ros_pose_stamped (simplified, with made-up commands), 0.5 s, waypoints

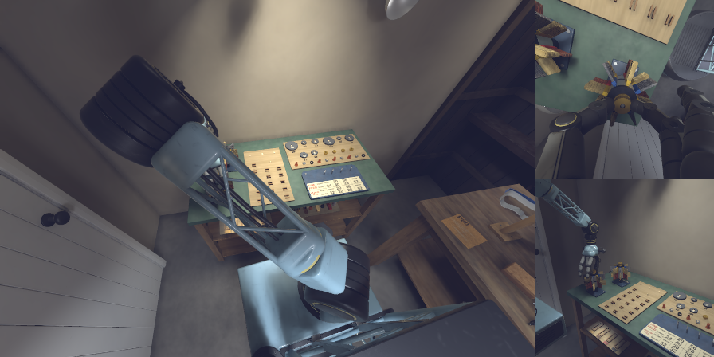R 640 274 177, -5 -1 -100, -98 -18 6, 23, tips 0 -28 175, 30 95 177, 0 18 177, -30 95 176. Camera 13 184 904, 60 -16 -79, -26 -96 0
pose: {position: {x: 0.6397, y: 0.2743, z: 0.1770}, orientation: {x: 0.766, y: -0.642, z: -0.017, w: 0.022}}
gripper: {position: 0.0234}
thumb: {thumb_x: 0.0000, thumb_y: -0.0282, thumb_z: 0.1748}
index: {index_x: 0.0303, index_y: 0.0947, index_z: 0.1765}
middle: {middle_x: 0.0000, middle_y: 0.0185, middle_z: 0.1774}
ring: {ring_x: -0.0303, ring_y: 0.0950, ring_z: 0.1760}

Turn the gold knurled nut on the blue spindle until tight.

pose: {position: {x: 0.6397, y: 0.2747, z: 0.1776}, orientation: {x: 0.725, y: -0.688, z: -0.019, w: 0.020}}
gripper: {position: 0.0087}
thumb: {thumb_x: 0.0000, thumb_y: -0.0120, thumb_z: 0.1692}
index: {index_x: 0.0303, index_y: 0.0946, index_z: 0.1766}
middle: {middle_x: 0.0000, middle_y: -0.0073, middle_z: 0.1655}
ring: {ring_x: -0.0303, ring_y: 0.0952, ring_z: 0.1760}
